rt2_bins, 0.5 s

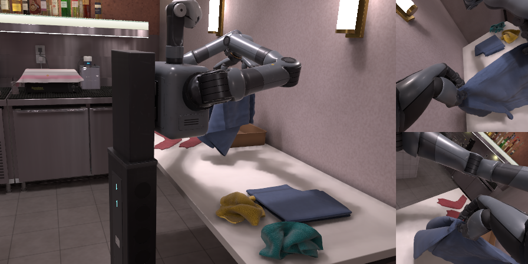R 399 205 1169, -1 1 -100, -18 98 1, 2, tips 16 42 121, 25 59 124, 6 60 125, -13 54 121. L 598 244 1172, 0 -2 -100, -17 99 -2, 0, tips 18 -43 121, 25 -60 125, 6 -59 124, -13 -53 121. Base. Camera -552 -1159 1367, 51 82 -25, 86 -52 4

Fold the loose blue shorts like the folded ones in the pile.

0 140 177 128 129 128 86 255 128 128 128 128 128 128 128 128 128 128 128 128 143 151 127 129 128 86 255 128 128 128 128 128 128 128 128 128 128 128 128 128 128 128
